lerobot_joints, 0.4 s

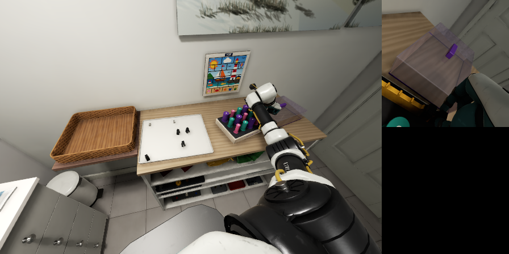R joints 26 51 61 9 -83 72, 389 -729 102, 0 -2 -100, -7 -100 2, 1, tips 15 35 124, 16 59 125, 7 45 63, -10 43 56, -22 42 51. Torso joints 398. Base. Head -29 46. Camera 68 -45 640, 60 -33 -73, -48 -88 0
{"j1.pos": 25.7, "j2.pos": 50.9, "j3.pos": 61.5, "j4.pos": 8.6, "j5.pos": -83.5, "j6.pos": 72.3, "grip.pos": 1, "thumb_x.pos": 15.3, "thumb_y.pos": 35.2, "thumb_z.pos": 123.9, "index_x.pos": 16.1, "index_y.pos": 58.6, "index_z.pos": 124.9, "middle_x.pos": 6.8, "middle_y.pos": 44.7, "middle_z.pos": 63.2, "ring_x.pos": -9.8, "ring_y.pos": 43.1, "ring_z.pos": 55.8, "little_x.pos": -22.0, "little_y.pos": 42.2, "little_z.pos": 50.8, "t1.pos": 397.5, "forward.pos": 0.0, "left.pos": 0.0, "turn_left.pos": 0.0, "pan.pos": -28.6, "tilt.pos": 45.8}

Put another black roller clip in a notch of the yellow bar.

{"j1.pos": 25.8, "j2.pos": 50.5, "j3.pos": 60.8, "j4.pos": 8.2, "j5.pos": -82.8, "j6.pos": 72.3, "grip.pos": 0, "thumb_x.pos": 15.8, "thumb_y.pos": 41.3, "thumb_z.pos": 121.9, "index_x.pos": 16.6, "index_y.pos": 53.0, "index_z.pos": 122.8, "middle_x.pos": 6.8, "middle_y.pos": 44.1, "middle_z.pos": 63.8, "ring_x.pos": -9.9, "ring_y.pos": 42.5, "ring_z.pos": 56.1, "little_x.pos": -21.6, "little_y.pos": 42.2, "little_z.pos": 50.7, "t1.pos": 397.5, "forward.pos": 0.0, "left.pos": 0.0, "turn_left.pos": 0.0, "pan.pos": -28.6, "tilt.pos": 45.8}
